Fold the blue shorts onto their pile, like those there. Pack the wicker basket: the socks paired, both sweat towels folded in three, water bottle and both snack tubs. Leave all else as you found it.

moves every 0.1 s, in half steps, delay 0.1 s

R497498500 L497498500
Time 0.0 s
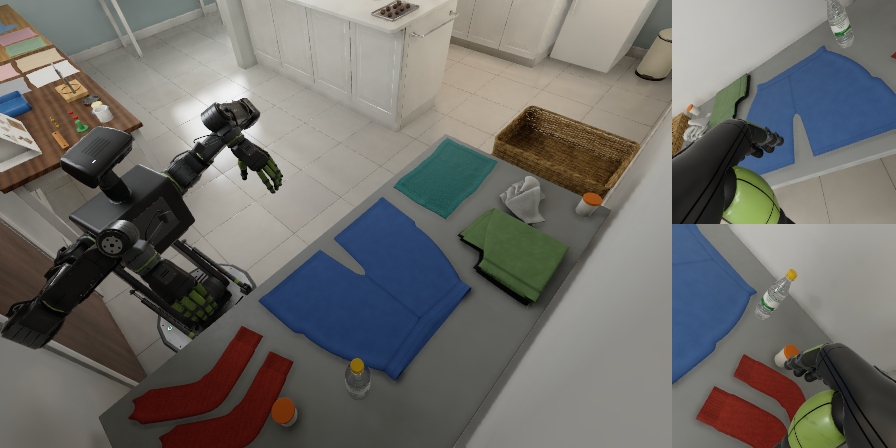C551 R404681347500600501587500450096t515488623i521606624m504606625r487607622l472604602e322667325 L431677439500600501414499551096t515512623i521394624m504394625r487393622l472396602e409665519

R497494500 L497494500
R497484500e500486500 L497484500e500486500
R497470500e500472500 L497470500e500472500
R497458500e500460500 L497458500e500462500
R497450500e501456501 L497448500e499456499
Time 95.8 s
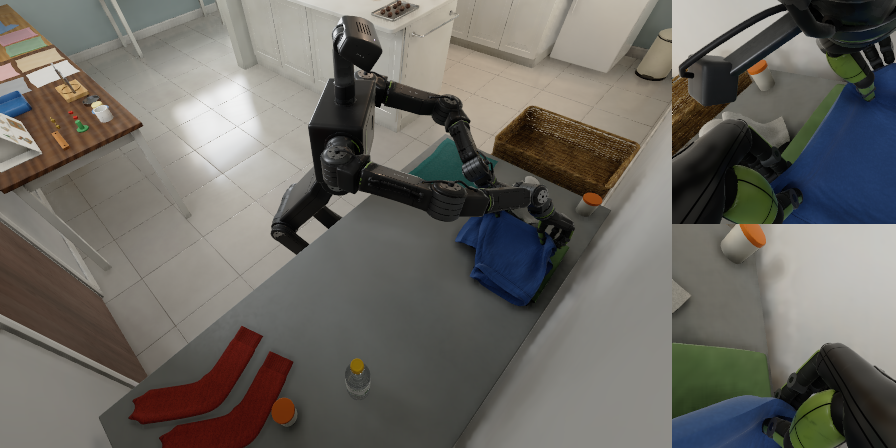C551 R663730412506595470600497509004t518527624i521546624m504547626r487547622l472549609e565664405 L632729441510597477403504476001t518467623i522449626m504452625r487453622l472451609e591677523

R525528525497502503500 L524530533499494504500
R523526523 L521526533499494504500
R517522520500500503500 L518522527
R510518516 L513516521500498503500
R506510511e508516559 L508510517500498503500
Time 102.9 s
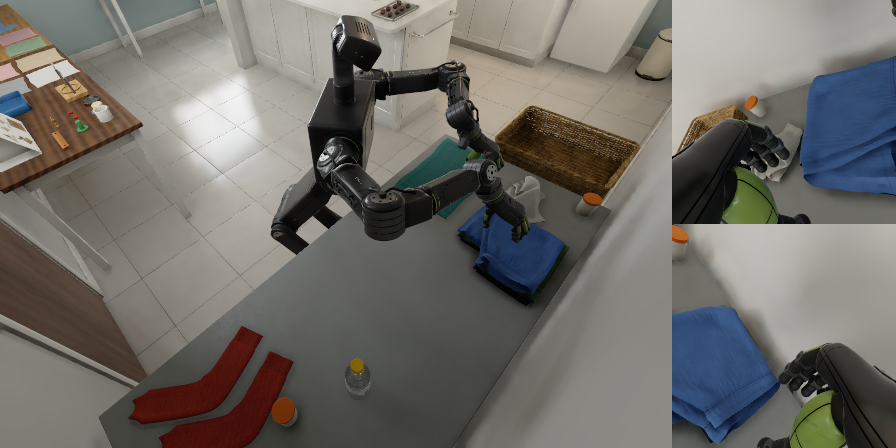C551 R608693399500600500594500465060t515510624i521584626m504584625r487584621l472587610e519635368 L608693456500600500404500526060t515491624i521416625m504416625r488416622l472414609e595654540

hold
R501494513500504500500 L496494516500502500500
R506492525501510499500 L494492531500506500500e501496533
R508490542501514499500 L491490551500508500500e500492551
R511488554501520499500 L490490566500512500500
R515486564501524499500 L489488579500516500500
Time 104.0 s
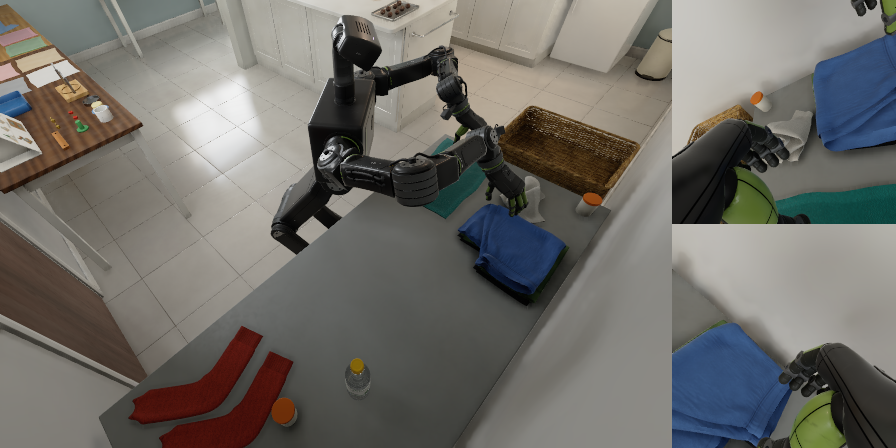C551 R615688424503600503577499436060t515510624i521584626m504584625r487584621l472587610e541624387 L604688487501600499411501545060t515491624i521416625m504416625r488416622l472414609e589654577

R514486565504526499500 L487486581500516500500
R511488557504522499500 L489488571500514500500
R508490542503516497500 L490490552501510501500
R506494525501512499500 L491492534501506501500
R503496511 L494496514
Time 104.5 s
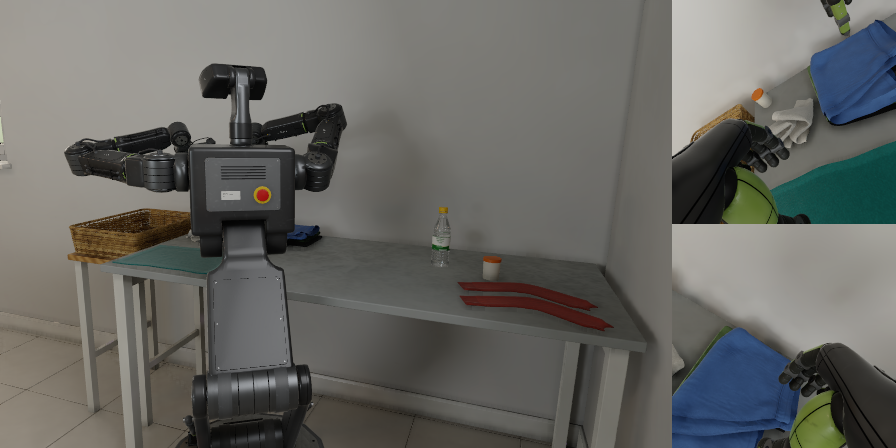C512 R429564725494600503542500591060t515510624i521584626m504584625r487584621l472587610e494500682 L377565680500600500487500401060t515491624i521416625m504416625r488416622l472414609e307535620

L499498496
hold
hold
hold
hold
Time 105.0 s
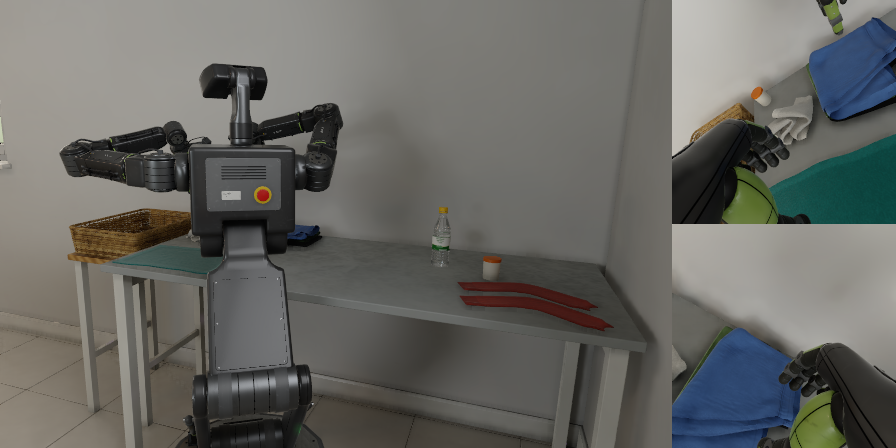C512 R428564725494600503544500590060t515510624i521584626m504584625r487584621l472587610e493500682 L375565679500600500487500401060t515491624i521416625m504416625r488416622l472414609e306535619

R504498499 L504498499
hold
hold
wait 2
B499497496
B498492489
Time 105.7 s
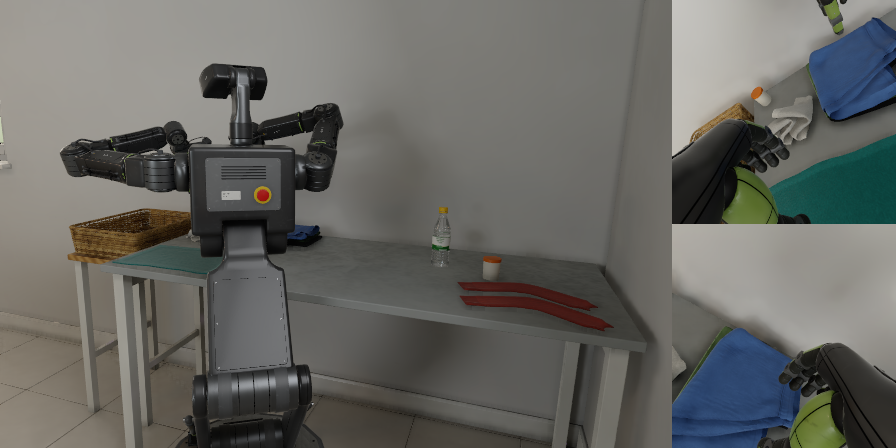C512 R428564725494600503544500590060t515510624i521584626m504584625r487584621l472587610e494501682 L376565679500600500487500401060t515491624i521416625m504416625r488416622l472414609e307535619

L506496498 B497487480
L510496499501502502500 B495482472
B493476464
B492471457
B491466449
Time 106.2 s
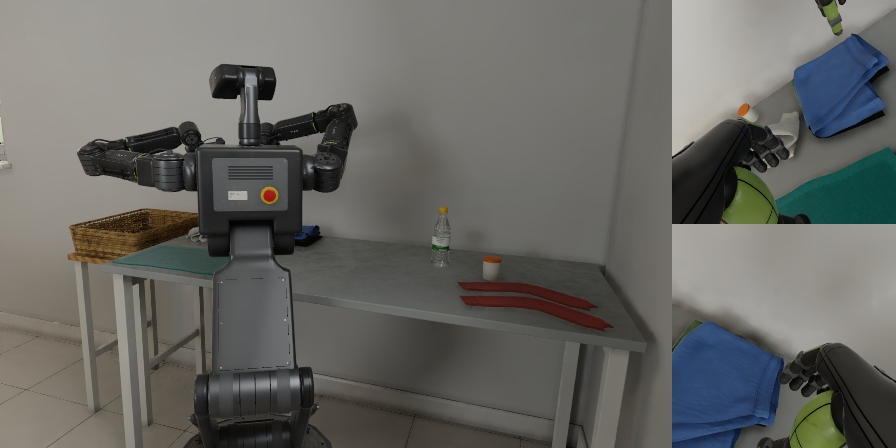C512 R447565725494600503551500586060t515510624i521584626m504584625r487584621l472587610e509501676 L391565684500600500478500402060t515491624i521416625m504416625r488416622l472414609e318535629

B489462443
B487459437
B486455432
B485453428
B484450423
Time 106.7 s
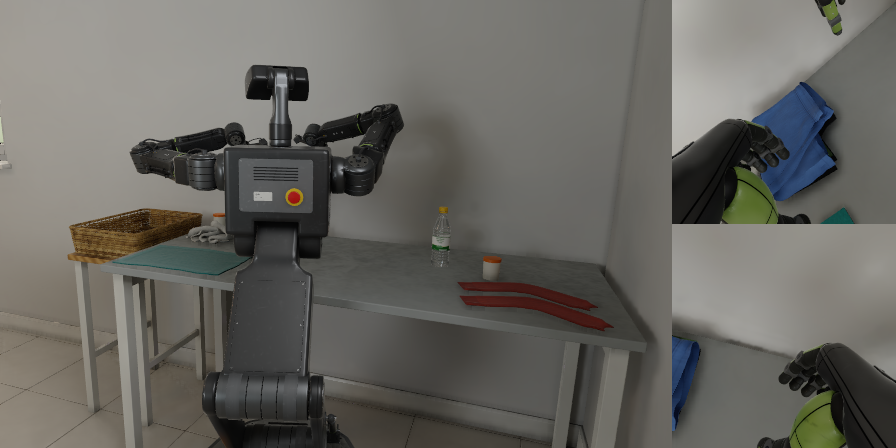C512 R503564716495600505570500571060t515510624i521584626m504584625r487584621l472587610e556500650 L439565689500600500455500411060t515491624i521416625m504416625r488416622l472414609e359535656

B483448420
B483446418
B483445417
B482445416
B482445416
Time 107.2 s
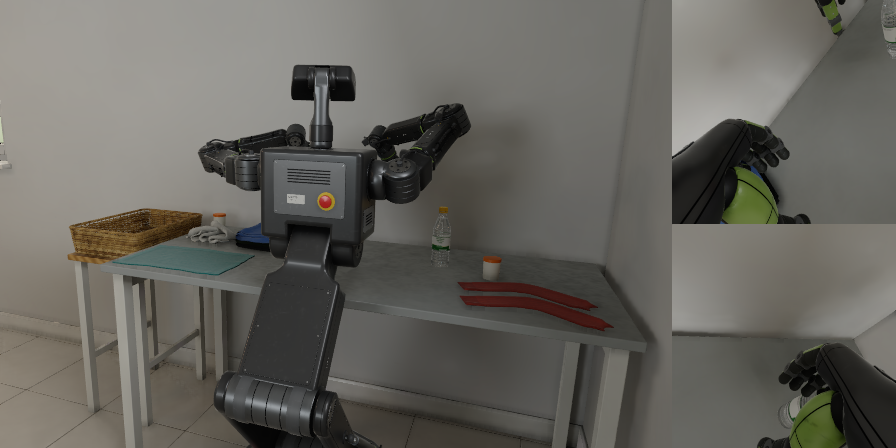C512 R561564689496600506587500550060t515510624i521584626m504584625r487584621l472587610e591500616 L492565681500600500432500426060t515491624i521416625m504416625r488416622l472414609e401535670

B482446417
B483448419
B483449421
B485451425
B486454430
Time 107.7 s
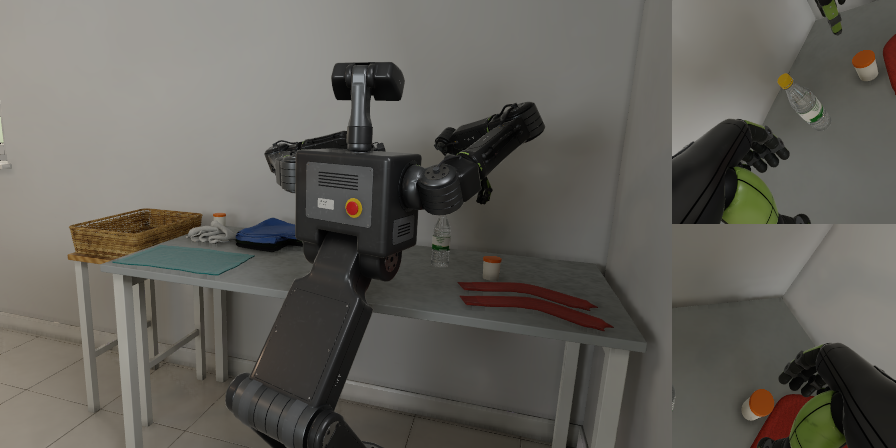C512 R615564642498600507598500521060t515510624i521584626m504584625r487584621l472587610e621500563 L547565654500600500413500450060t515491624i521416625m504416625r488416622l472414609e456535672

B487457435
B488461441
R496496499 B489465446
B491469453
B493473460
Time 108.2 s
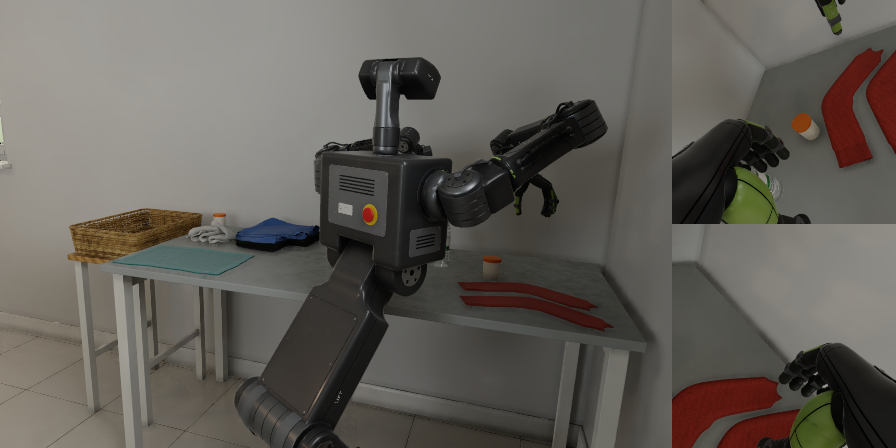C512 R647564591500600507600500496060t515510624i521584626m504584625r487584621l472587610e633500510 L584565621500600500403500474060t515491624i521416625m504416625r488416622l472414609e504535659

B494478468
B496484476
B497490484
B499495492
hold
